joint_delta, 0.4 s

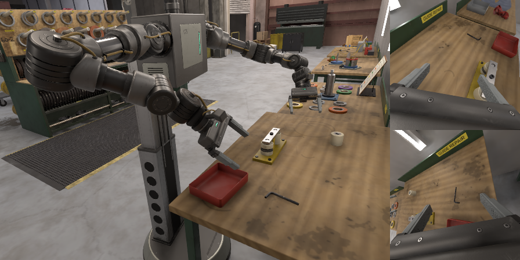R joints 17 91 -49 134 -14 -25 -61, 432 -389 254, 68 30 -68, -2 -91 -42, 110. L joints 62 40 -73 77 -48 20 -142, 610 170 194, 15 -79 -60, -99 -13 -7, 110. Torso joints 945. Base. Camera 577 -1005 592, -38 83 -40, 92 39 -7

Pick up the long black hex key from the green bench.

R514446512459440510679500 L500500500499500500500500 B500500500
